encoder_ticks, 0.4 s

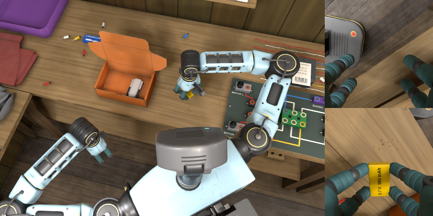R joints 97 60 -93 123 -85 91 144, 394 -201 126, 0 0 -100, -17 99 0, 23, tips 18 -19 130, 19 20 131, -19 21 130, -19 -18 131. L joints 96 70 -90 138 -85 92 79, 332 211 127, 0 0 -100, 98 19 0, 63, tips 19 40 131, 19 -39 131, -19 -39 131, -19 39 131. Torso joints 612. Base. Camera -57 99 1181, 38 -15 -91, -45 -89 -4
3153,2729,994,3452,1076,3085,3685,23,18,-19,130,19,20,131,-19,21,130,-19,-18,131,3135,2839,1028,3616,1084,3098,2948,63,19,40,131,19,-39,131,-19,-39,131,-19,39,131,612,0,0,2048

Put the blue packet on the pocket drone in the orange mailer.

3152,2733,994,3454,1075,3084,3684,8,18,-10,128,19,4,125,-19,6,125,-19,-3,125,3136,2838,1029,3618,1084,3098,2950,64,19,40,131,19,-40,131,-19,-40,131,-19,40,131,612,49,104,1952
